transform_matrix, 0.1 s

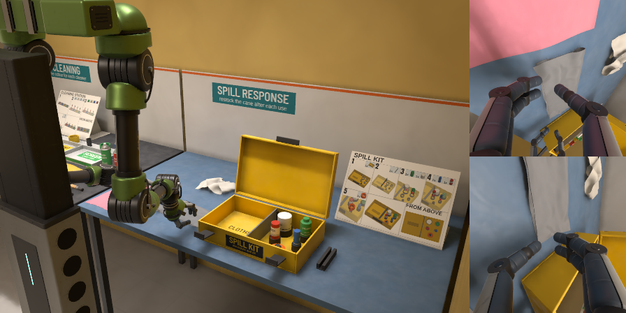R 431 -114 877, 75 -1 -66, 66 -7 75, 19, tips 0 -19 145, 12 17 146, -12 18 146. L 458 125 887, 42 -34 -84, 82 -25 51, 19, tips 0 19 145, 12 -17 146, -12 -17 147. Base. Camera -700 -1067 1736, 78 50 -38, 54 -84 -1
right matrix: 0.050 0.663 0.747 0.431 0.998 -0.069 -0.006 -0.114 0.048 0.746 -0.664 0.877; gripper: 0.019; thumb: 0.000 -0.019 0.145; index: 0.012 0.017 0.146; middle: -0.012 0.018 0.146
left matrix: 0.383 0.820 0.424 0.458 0.908 -0.250 -0.338 0.125 -0.171 0.515 -0.840 0.887; gripper: 0.019; thumb: 0.000 0.019 0.145; index: 0.012 -0.017 0.146; middle: -0.012 -0.017 0.147
base: 0.000 0.000 0.000

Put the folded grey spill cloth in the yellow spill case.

right matrix: 0.132 0.692 0.710 0.421 0.985 -0.174 -0.013 -0.113 0.115 0.701 -0.704 0.899; index: 0.012 0.018 0.147
left matrix: 0.489 0.792 0.366 0.444 0.869 -0.405 -0.285 0.125 -0.078 0.457 -0.886 0.907; thumb: 0.000 0.019 0.146; index: 0.012 -0.018 0.146
